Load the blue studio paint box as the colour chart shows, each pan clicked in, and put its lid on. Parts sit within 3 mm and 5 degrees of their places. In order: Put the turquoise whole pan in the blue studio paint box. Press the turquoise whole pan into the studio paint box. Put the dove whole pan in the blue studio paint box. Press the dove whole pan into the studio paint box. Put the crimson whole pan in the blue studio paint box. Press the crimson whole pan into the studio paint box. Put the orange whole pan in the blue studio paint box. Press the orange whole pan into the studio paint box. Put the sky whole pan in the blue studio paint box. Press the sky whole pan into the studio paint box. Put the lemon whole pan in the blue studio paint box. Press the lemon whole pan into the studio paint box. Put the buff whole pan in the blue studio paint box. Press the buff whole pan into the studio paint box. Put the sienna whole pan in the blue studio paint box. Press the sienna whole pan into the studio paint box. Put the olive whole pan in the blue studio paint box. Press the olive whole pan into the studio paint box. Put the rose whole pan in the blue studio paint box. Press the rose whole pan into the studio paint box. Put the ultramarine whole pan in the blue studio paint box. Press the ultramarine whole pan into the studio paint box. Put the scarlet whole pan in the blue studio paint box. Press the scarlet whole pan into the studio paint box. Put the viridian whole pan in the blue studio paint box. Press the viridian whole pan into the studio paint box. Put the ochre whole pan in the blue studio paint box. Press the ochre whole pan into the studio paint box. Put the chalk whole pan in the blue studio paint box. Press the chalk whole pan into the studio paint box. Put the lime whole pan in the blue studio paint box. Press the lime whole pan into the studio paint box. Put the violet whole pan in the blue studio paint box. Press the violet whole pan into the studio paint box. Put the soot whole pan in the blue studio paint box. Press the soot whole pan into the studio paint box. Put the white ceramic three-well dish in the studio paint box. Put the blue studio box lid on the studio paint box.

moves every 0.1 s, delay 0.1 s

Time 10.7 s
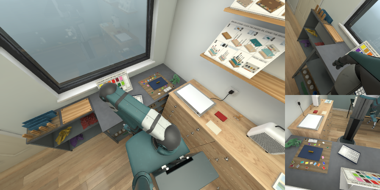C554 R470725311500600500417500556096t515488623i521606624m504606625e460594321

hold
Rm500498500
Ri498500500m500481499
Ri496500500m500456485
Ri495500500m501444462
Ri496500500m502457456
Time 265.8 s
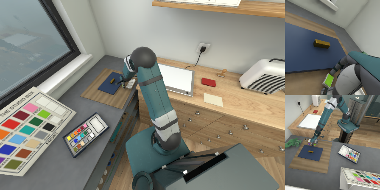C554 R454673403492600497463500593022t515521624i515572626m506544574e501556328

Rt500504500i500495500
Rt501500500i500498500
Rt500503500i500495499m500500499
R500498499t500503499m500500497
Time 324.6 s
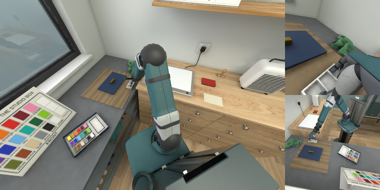C554 R473672410471596501502500600038t515510624i515583625m506543574e509554330

Rt500505500i500494500m500500498
Rt500506500i500494500m500500497
Rm500500497
Rt500506500i500495500m500500497
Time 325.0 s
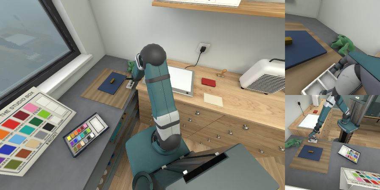C554 R473672410471596501502500600029t515516624i515577625m506543572e509554330

Rt500506499i501494499m500500497
Rm500500497
R500500500500499499500t500506499i501493499m500500497
R497500501500493495500m500500497
R493499502501487490500
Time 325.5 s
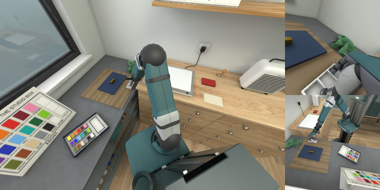C554 R473672410471596501502500600027t516518624i515575625m506543568e509554330

R491499503501484488500m500501498
R491500502502483488500
R491500502502483489500
R491500501503484490500
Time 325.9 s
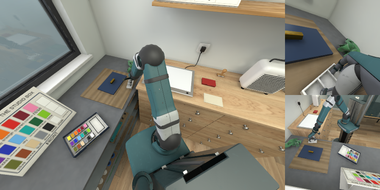C554 R471672411486599498482500598027t515517624i515575625m506544566e508555330

R494500501502490493500
hold
hold
R499500500500500500500
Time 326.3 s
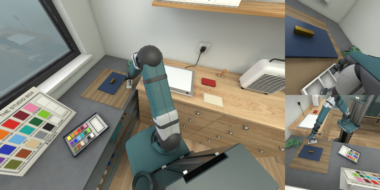C554 R469672412496600499467500594027t516517624i515575625m506545565e507555331

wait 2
Rt500509499i501491499m500500499
R500499500t500510499i501490499
R500493500t500511499m500500498
R500487500i501489498
R500483500
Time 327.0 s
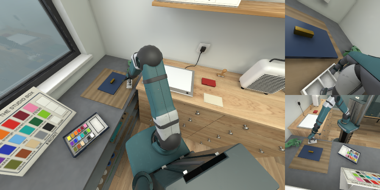C554 R469671412496600499467500594026t515518624i515575625m506545564e507554329

R500483500
R500488500
hold
hold
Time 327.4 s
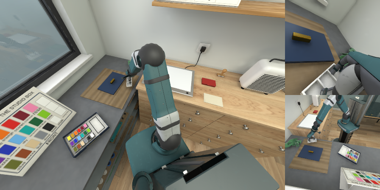C554 R469665412496600499467500594026t515518625i515574625m506545563e508552327

hold
R495497489500499500500
R488494477500497500500
R480494461500494501500
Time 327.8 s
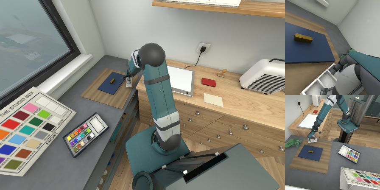C554 R467664407496600499465500594026t515518625i515574625m506544563e508550325

R473497449499492501500
R470499442499491501500
R468499439499490501500
R467500438499489501500
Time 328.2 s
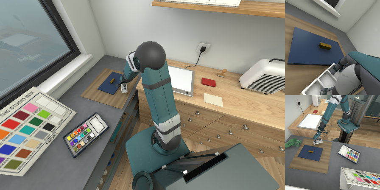C554 R456663386495600498454499589026t515518625i515574625m506545563e505544314

R466500438498488501500
R466500438498487501500
R466500437498487501500
R466500437498487501500
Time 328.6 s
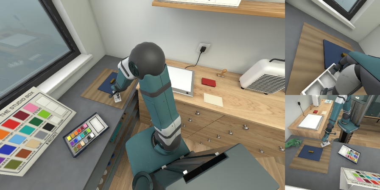C554 R445664365494600496441500581026t515518625i515574625m506544563e503542307

R466500437498486501500
R466500436498485501500
R466500436498485501500
R466500436498485501500
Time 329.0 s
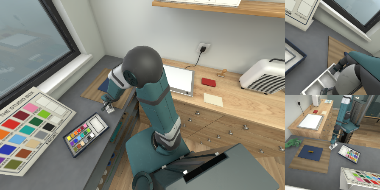C554 R430664337495600493425501566026t515518625i515574625m506545563e499539296

R466500437498485501500
R470501444498487501500
R475504453498489501500
R482509465499492501500
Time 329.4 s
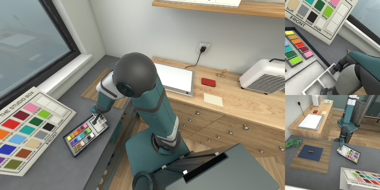C554 R420664318495599491415501552026t515518625i515574625m506544563e496540291

R488513476499495501500
R493510487
hold
hold
